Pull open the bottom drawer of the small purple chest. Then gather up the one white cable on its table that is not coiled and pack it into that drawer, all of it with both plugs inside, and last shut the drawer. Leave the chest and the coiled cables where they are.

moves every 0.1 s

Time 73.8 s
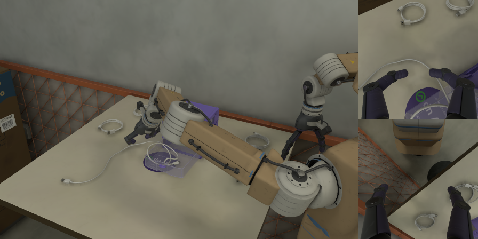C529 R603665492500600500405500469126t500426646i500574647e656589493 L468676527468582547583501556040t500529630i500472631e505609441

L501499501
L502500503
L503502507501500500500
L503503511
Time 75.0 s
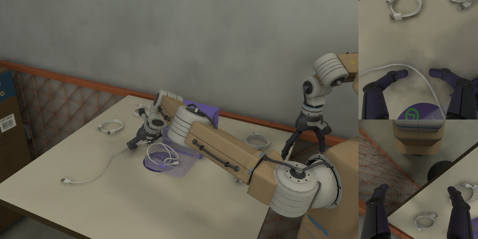C529 R603665492500600500405500469126t500426646i500574647e656589493 L468686534468582548583500556040t500529630i500472631e509616449

L502502499
L502500498
hold
hold
Lt500497500i500501500
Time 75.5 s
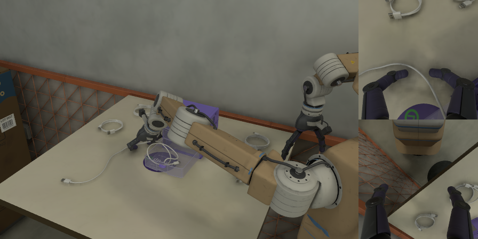C529 R603665492500600500405500469126t500426646i500574647e656589493 L469686534468582548583500556040t500529630i500473631e509616449

Lt500494500i500505500
hold
Lt500496500i500505500
Li500505500
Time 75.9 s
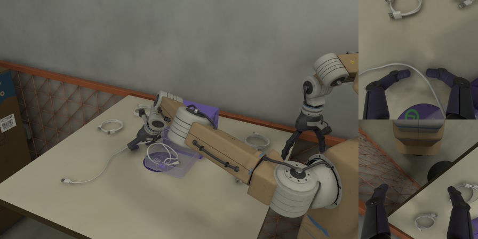C529 R603665492500600500405500469126t500426646i500574647e656589493 L469687534468582548583500556029t500523630i500478630e509616449

Lt500498500i500505500
Lt500498500i500505500
Lt500497500i500505500
Lt500497500i500505500
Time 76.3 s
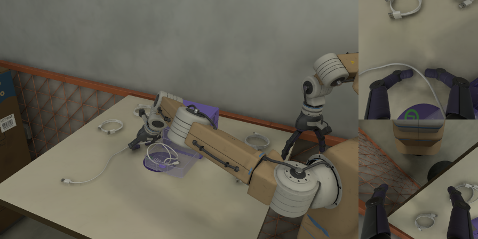C529 R603665492500600500405500469126t500426646i500574647e656589493 L469687534468582548583500556020t500520630i500483630e509616449

Lt500496500i500505500
Li500505500
Lt500496500i500505500
Lt500496500i500505500
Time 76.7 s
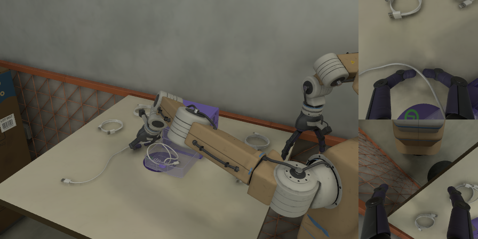C529 R603665492500600500405500469126t500426646i500574647e656589493 L469687534468582548583500556010t500516630i500489630e509616449

Lt500496500i500505500
Lt500496500i500505500
Lt500496500i500505500
Lt500496500i500505500
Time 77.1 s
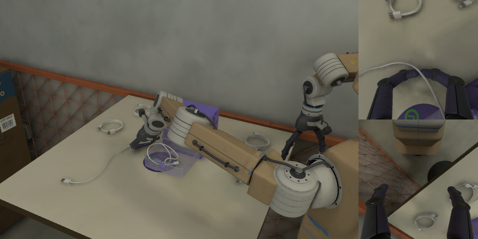C529 R603665492500600500405500469126t500426646i500574647e656589493 L469687534468582548583500556000t500511630i500495631e509616449

Lt500496500i500505500
Lt500496500i500505500
Lt500495500
hold
Lt500494499
hold
Lt500494499
Lt500494498
Lt500496498i500504497
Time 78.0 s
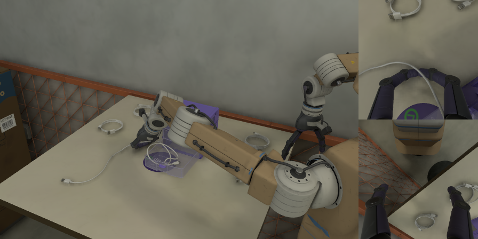C529 R603665492500600500405500469126t500426646i500574647e656589493 L469686534468582548583500556000t500507632i500495633e509616449

Lt500497497i500507496
Lt500495496i500509494
hold
Li500509495
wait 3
R501495499e499497499 L501495499e504500504
R501488499e499490498 L501488499e505494504
R502482499e499484497 L502480499t500496497e506487504
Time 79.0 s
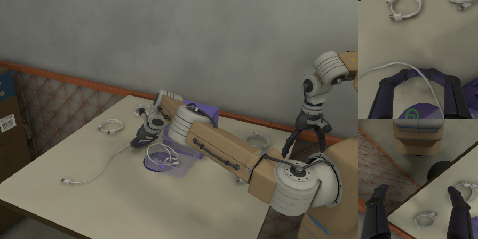C529 R603662492500600500405500469126t500426646i500574647e656587493 L468684534468582548583500556000t500507631i500495632e510614449

R502478499e499481497 L502475498e506482504
R502474499e499478495 L502472498t500495497e507480504
R502473499e499478495 L502472499e507481504
R501476499e499480496 L502476498500499500500e507483504
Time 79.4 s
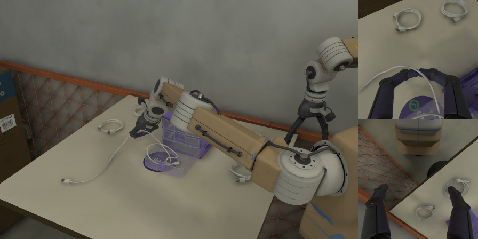C529 R603653492500600500405500469126t500426646i500574647e657577491 L469675534468582548583500556000t500507631i500495632e512605449

R501479499e498481497 L502479498e507484504
R501480499501500500500e499481497 L502479498500500500500e507484505
R501479499e499481497 L502478499e507484504
R502478499e499481497 L501477498t500495497e507484504
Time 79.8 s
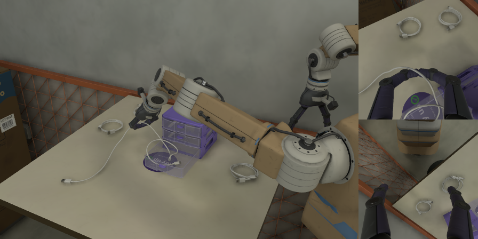C529 R603643492500600501405500469126t500426646i500574647e657568490 L468664534468582548583500556000t500507631i500495632e513596450

R502479499e499481498 L502478498t500496497i500507496e507485504
R502479499e498481498 L502478498t500496498e507484505
R501478499e498480497 L502477498e507483505
R501478499e498480497 L503477498e507483504
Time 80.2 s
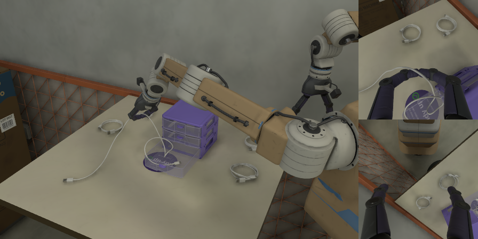C529 R603634492500600501405500469126t500426646i500574647e657559489 L468655534468582548583499556000t500507631i500495632e515588450

R502478499e499480498 L502478498e507484505
R502480499e499481499 L502480498e507485505
R502484499499500500500e498484500 L503484498e506487505
R502490499e498490500 L502489497e505493504
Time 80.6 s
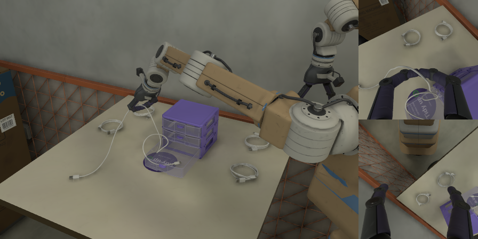C529 R603625492500600500405500469126t500426646i500574647e657551489 L468647534468582548583500556000t500507631i500495632e517580451

L502495497e503500502
Le502503502
hold
hold
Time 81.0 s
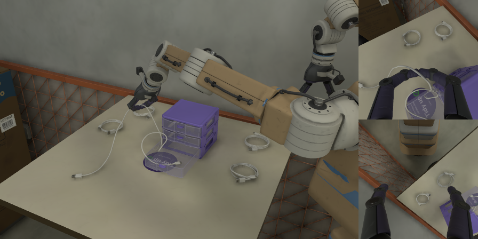C529 R603625492500600500405500469126t500426646i500574647e657550489 L468647534468582548583500556000t500507631i500495632e517579451

hold
L504493495502495497500
L505489492504489493500
L507483486506480488500
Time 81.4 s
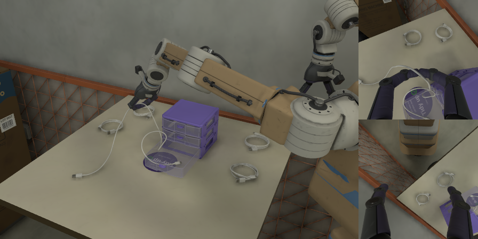C529 R603625492500600500405500469126t500426646i500574647e657550489 L469645533468582548578494562000t500507631i500495632e515577449

L510476482509471483500
L512470478512463479500
L513466475513458476500
L514465475513456475500
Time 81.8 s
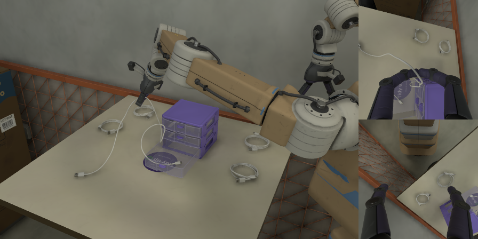C529 R603625492500600500405500469126t500426646i500574647e657550489 L473633524469584545532464588000t500507631i500495632e508570440

L515464476514454475500t500495497i500508496
L515466480514454475500
L515468483513454475500i500509495e505482498
L517468486513453475500e509474498
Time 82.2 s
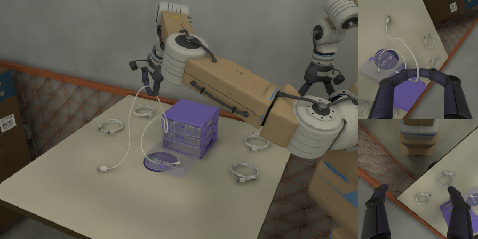C529 R603625492500600500405500469126t500426646i500574647e657550489 L478619516470586542455449573000t500507631i500495632e506563434

L518469488513454476500e511472498
L518469489513453476500e513471496
L516471489513454477500e513473497
L516472490513454477500e514474498
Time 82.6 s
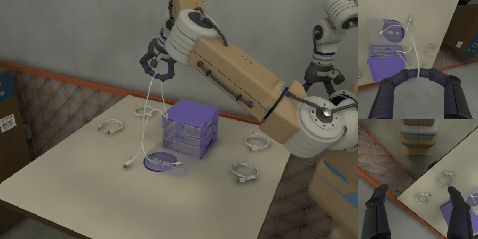C529 R603625492500600500405500469126t500426646i500574647e657550489 L485606511473588540407465513000t500507631i500496632e509551431

L516474491512453477500e516476499
L515476493512452477500e516480502
L513479494512452478500e514485502
L512483496512453479500e512490503
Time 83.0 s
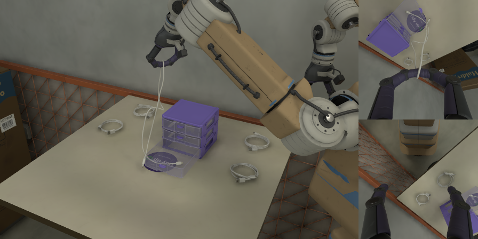C529 R603625492500600500405500469126t500426646i500574647e657550489 L490597508475589538417501444000t500507631i500496632e515542429

L512486498513452478500e510493505
L511487498512453479500e510493505
L511487498512452479500e511492505
L510487498512451479500e511493504
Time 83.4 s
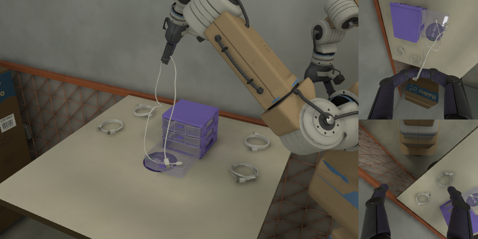C529 R603625492500600500405500469126t500426646i500574647e657550489 L494592508477590537470530409000t500507631i500496632e519538429

L509488498512452480500e509495505
L507489498512452480500e508496505
L505492499511453481500e508497505
L503494499510457483500e505500506
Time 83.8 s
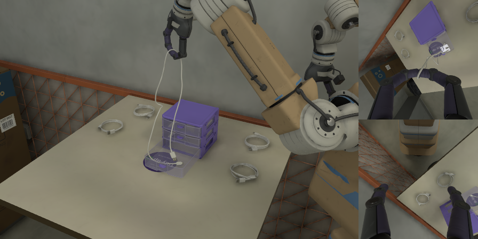C529 R603625492500600500405500469126t500426646i500574647e657550489 L497587507478591536555542428000t500507631i500496632e523535430

L503495499509464486500
L502497499507475490500
L501497499504484494500
L502498498502492497500i500507495
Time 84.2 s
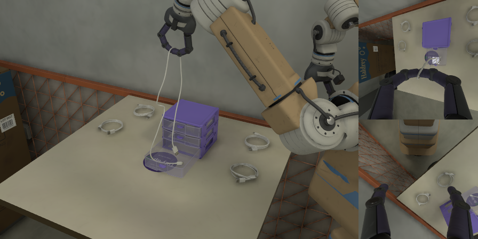C529 R603625492500600500405500469126t500426646i500574647e657550489 L497586507478591536584536459000t500507631i500496632e523536431

Lt500496498i500506497
hold
L501498499500500500500i500506496
hold
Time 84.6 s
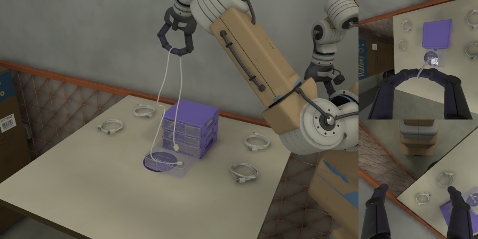C529 R603625492500600500405500469126t500426646i500574647e657550489 L497586507478591536586535463000t500507631i500496633e522536431

hold
hold
hold
hold
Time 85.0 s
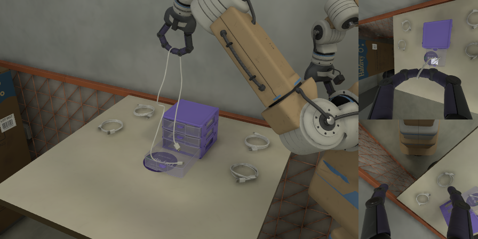C529 R603625492500600500405500469126t500426646i500574647e657550489 L497586507478591536586535463000t500507631i500495632e522536431

hold
hold
hold
hold
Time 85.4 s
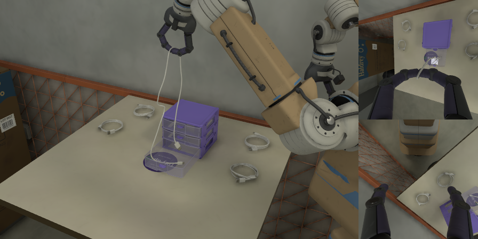C529 R603625492500600500405500469126t500426646i500574647e657550489 L497586507478591536586535463000t500507631i500495632e522536431

hold
hold
hold
hold
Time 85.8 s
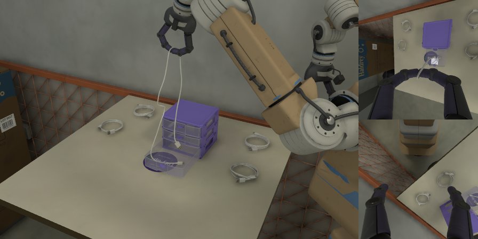C529 R603625492500600500405500469126t500426646i500574647e657550489 L497586507478591536586535463000t500507631i500495632e522536431

hold
hold
hold
hold
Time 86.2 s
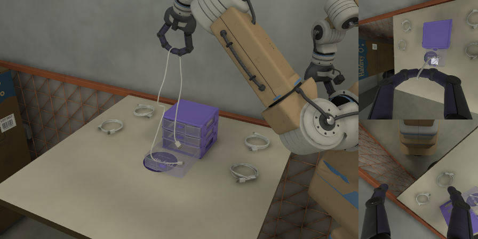C529 R603625492500600500405500469126t500426646i500574647e657550489 L497586507478591536586535463000t500507631i500495632e522536431

hold
hold
hold
hold
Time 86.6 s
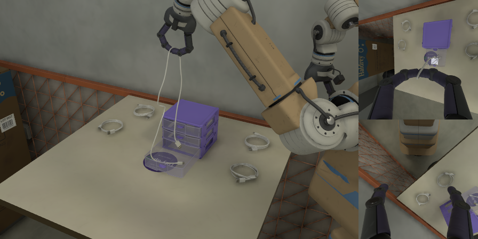C529 R603625492500600500405500469126t500426646i500574647e657550489 L497586507478591536586535463000t500507631i500495632e522536431

L503499499499504502500
L504499499498510504500
L506499500496518506500
L507499500494524509500
